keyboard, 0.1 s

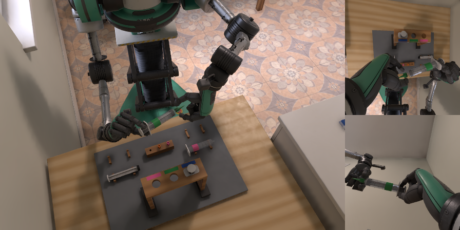R -109 710 381, 84 -25 -47, -21 -97 14, 4, tips 13 34 124, 17 62 125, 7 45 63, -10 43 56, -21 38 54. L 1 710 451, -78 59 22, -37 -72 59, 12, tips 15 -28 124, 15 -67 125, 6 -43 74, -10 -40 66, -22 -39 60. Base. Camera 1000, -3 85 52, 100 3 0

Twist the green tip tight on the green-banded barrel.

R> x4 L> a1 f1 x11 thumb 0 2 1 index 0 -2 1
